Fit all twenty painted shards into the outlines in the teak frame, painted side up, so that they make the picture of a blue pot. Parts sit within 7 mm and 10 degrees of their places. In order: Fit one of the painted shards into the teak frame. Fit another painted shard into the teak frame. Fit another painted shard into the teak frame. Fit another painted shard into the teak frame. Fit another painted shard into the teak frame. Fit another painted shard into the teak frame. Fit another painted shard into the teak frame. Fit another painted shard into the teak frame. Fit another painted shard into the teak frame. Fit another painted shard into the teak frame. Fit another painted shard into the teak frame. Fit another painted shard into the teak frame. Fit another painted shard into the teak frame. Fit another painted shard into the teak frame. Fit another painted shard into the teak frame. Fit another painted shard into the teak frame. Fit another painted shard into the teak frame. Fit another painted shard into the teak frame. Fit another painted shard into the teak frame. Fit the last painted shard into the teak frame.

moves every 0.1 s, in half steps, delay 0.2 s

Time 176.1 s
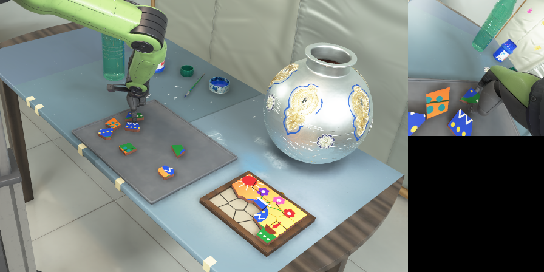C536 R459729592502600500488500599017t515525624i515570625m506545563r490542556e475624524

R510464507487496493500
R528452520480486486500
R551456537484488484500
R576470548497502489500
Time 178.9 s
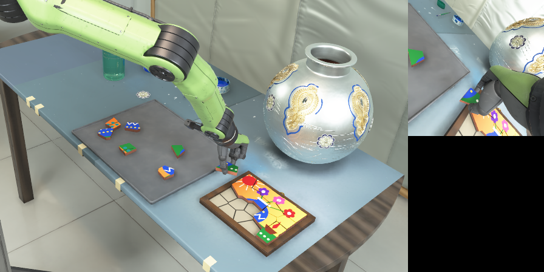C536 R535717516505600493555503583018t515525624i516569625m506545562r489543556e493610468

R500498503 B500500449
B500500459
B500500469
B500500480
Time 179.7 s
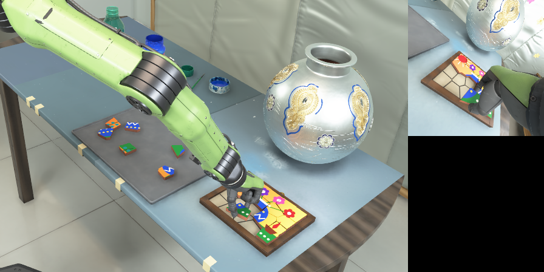C536 R540717478503600493572503569018t515525624i516569625m506545562r489543556e487610438

hold
hold
R528510483517522497500
R554520469531540494500
R538526473525532494500
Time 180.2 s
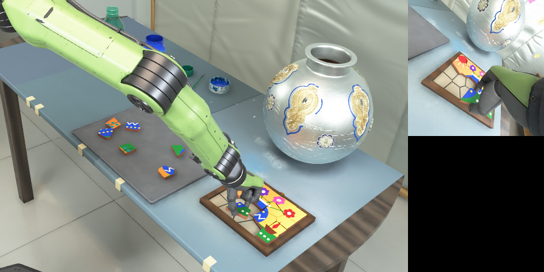C536 R540717479503600492572503569018t515525624i516569625m506545562r489543556e488610439

R513522490513512496500
R501520501504502496500t502512497
R499518501501500496500
R500514500501500496500
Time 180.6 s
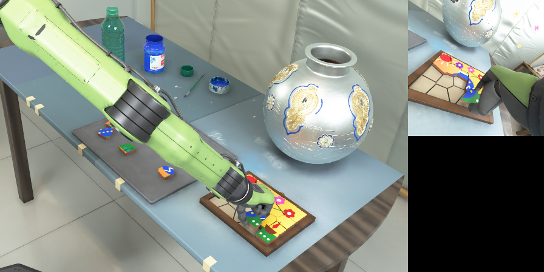C536 R547721475506600508584491553018t515525624i516569625m506545562r489543556e481623434

R501508499
R500506500
R501502501500500497500t501509498i501491498
R501502501t500503499i500497499
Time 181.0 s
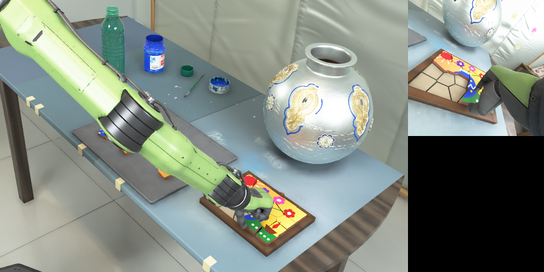C536 R547725475508599509584488553018t516525624i516569625m506545562r489543556e478628434

Rt500499500i500501500
Rt500498500i500502500
R500500500t500497500i500503500
Rt500497500i500503500
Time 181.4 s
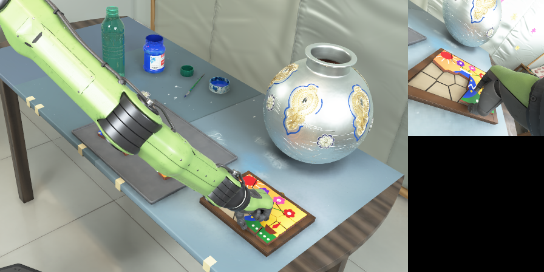C536 R548725475509599509584487553020t515523624i515571625m506545562r489543556e478629435

Ri500502500m500499503r500499502
Rm500499506r500499505
hold
R496498499499502501500m500500506r501499506
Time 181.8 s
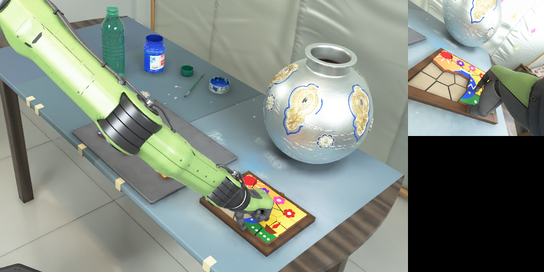C536 R548725475510599509584487553024t515520624i515574625m506545564r489542557e478629435

R494496497m500500505r501499505
R496494496499500501500m500499505r500499505
R497490497499500504500
R499480499497500506500
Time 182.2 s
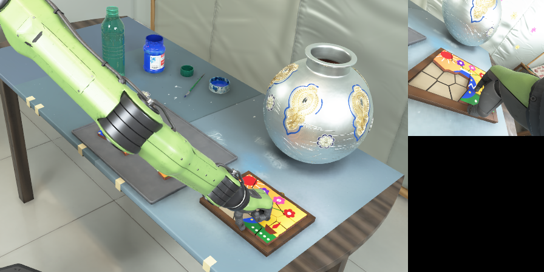C536 R547725475509599508584488553024t515520624i515574625m506544571r490541563e478628434

R497474511496504504500t500497500i500503500m500500501
R490472541494518500500
R477474559499532496500
R463482562503542492500
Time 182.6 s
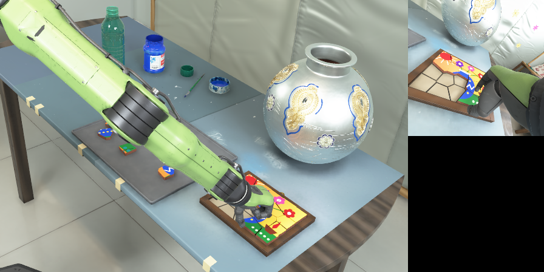C536 R547721475506600506585492552024t515519624i515574625m506543574r490540566e481622434

R452488557507546490500
R443492551514552492500
R441494548518558496500
R439496549521564499500
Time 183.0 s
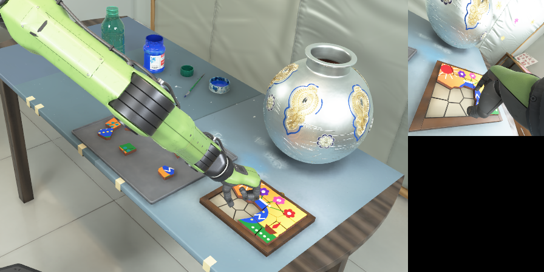C536 R540717488512599505596487526028t515517624i515577625m506543574r490540566e482620435

R439498552523570500500
R441498554524572504500
R441500557523574509500
R442502561520574511500
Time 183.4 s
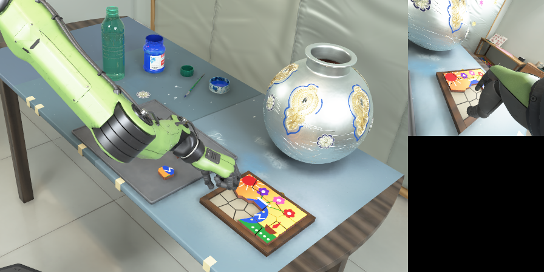C536 R527716499518597513596485477028t515517624i515577625m506543574r490540566e473637436

R439504566518574516500
R433506572513574518500
R432506582508572523500
R438508593504568524500
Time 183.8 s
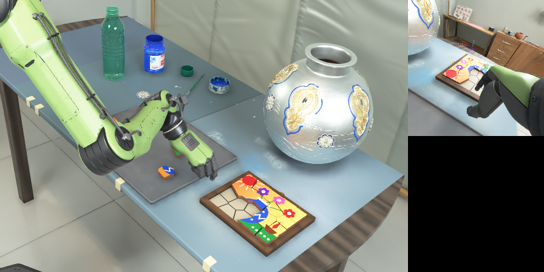C536 R514716512519596519570500429028t515517624i515577625m506543574r490540566e463657453

R448510603503560523500
R462510612504552518500
R469512610504546516500
R465512600497542517500
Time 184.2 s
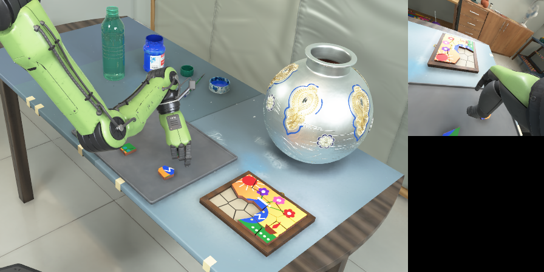C536 R500718532511598515526512404028t515517624i515577625m506543574r490540566e455666483

R455510582490538518500
R442508561482532518500
R433510541477526517500
R436506524479520516500
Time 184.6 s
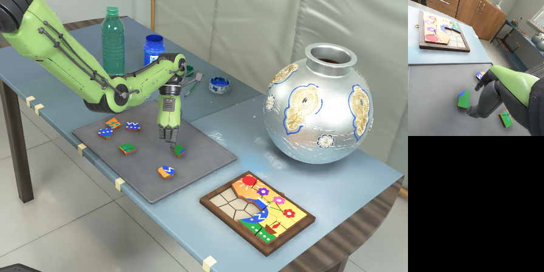C536 R492721552503599510493511401028t515517624i515577625m506543574r490540566e453659513

R449500511482512510500
R472498503489506506500
hold
R500500500500500500500
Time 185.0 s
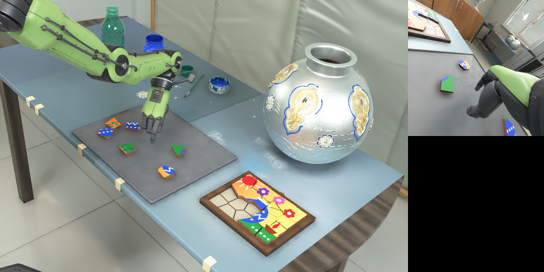C536 R478722558493600495478494403028t515517624i515577625m506543574r490540566e450649529

hold
hold
hold
hold
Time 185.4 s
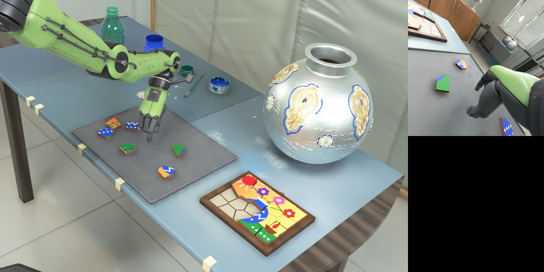C536 R477722558492600494477492403028t515517624i515577625m506543574r490540566e450648530

R503502500
hold
hold
hold
B500500501
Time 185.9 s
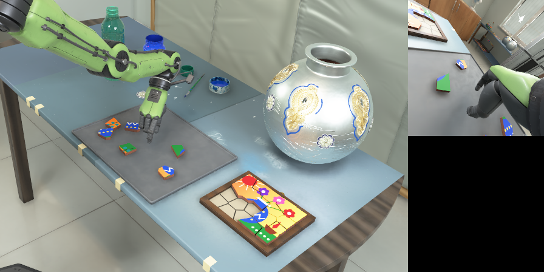C536 R477722558492600494477492403028t515517624i515577625m506543574r490540566e450647530

B500500511
B500500528
B500500545
R496500504 B500500554
B500500552
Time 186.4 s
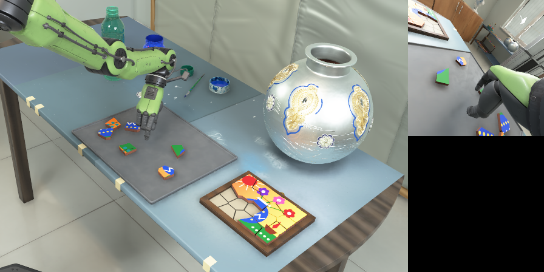C536 R473722563492600494482492402028t515517624i515577625m506543574r490540566e448647533

B500500540
R501500496 B500500521
R503500497
R504500499
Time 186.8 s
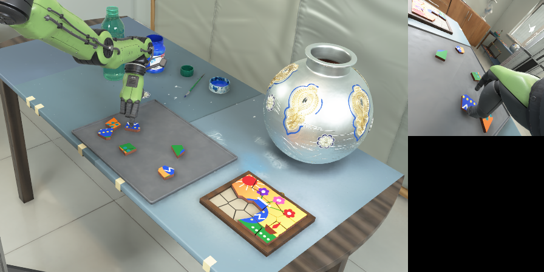C536 R459722577494600493496492400028t515517624i515577625m506543574r490540566e438647544

hold
hold
hold
hold
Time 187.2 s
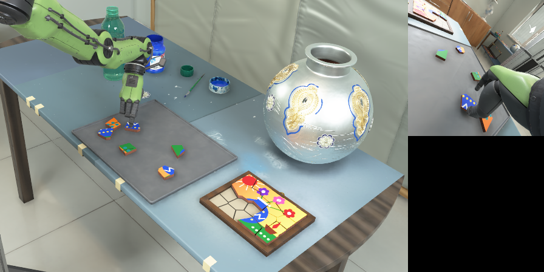C536 R459722577493600493496492400028t515517624i515577625m506543574r490540566e438648545

R497518500506500497500
R496534501511498494500t500502500i500497500
R496534501510498496500t500505500i500496500m500500499
R499522501t500504500i500497500m500501500
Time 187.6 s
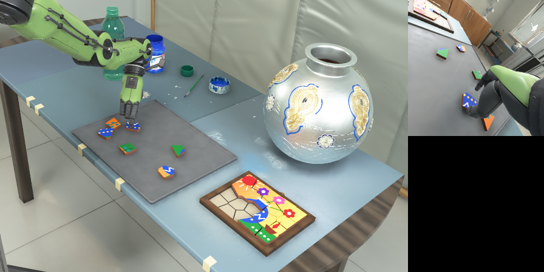C536 R459725577495600495496495400028t515517624i515577625m506543574r490540566e438648544

R499512501t500510500i500491500m500500501
Rt500503500i500497500m500500501
R500502500500500500500t500507499i500492499m500500498r500500498
Rt500511497i501488497m500500497r500500497
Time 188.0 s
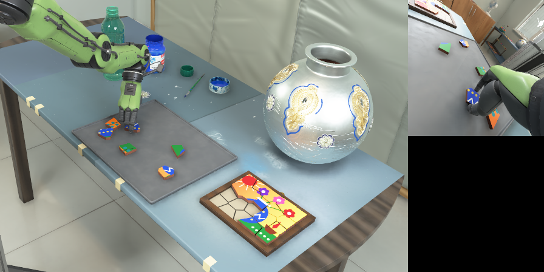C536 R459729577496600499496498400018t515524624i515571626m506544574r490540566e437649544

Rt501512497m500500497
Rt501513497i502487497m500500497r500500497
Rm500500497r500500497
Rm500500497
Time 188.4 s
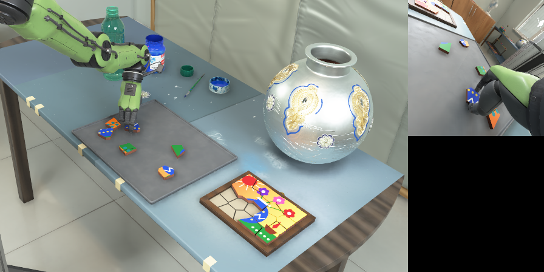C536 R459729577496600499496499400016t515525624i515569625m506544571r490540563e437649544

Rm500500497r500501497
R499500499
Ri501488497m500500497r500501497
hold
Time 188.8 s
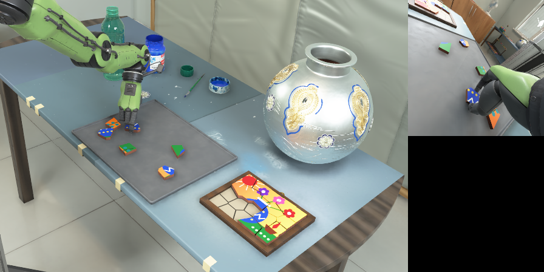C536 R459729577496600499496499400016t515525624i516569625m506544568r490541559e437649544

Rm500500497r500501498
hold
R500498500
R500492500m500501499r500501499
R500484500499500499500
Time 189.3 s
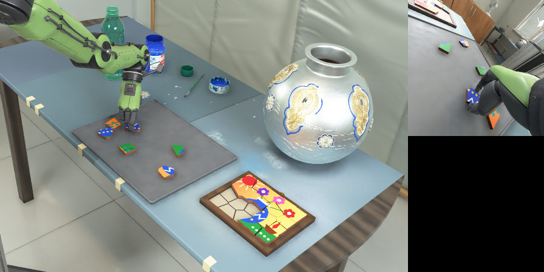C536 R459729577496600499496499400016t515525624i515569625m506544564r490542556e437649543

R500478500
R524470501506492500500
R568464503516476501500
R592468490521462501500
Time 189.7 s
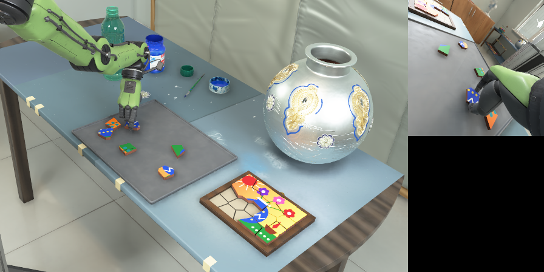C536 R459725578497600499497499400017t515525624i515569625m506545563r490543556e438653540

R585480469523454497500
R568490441518448493500
R558492417510442490500
R557490410506438486500
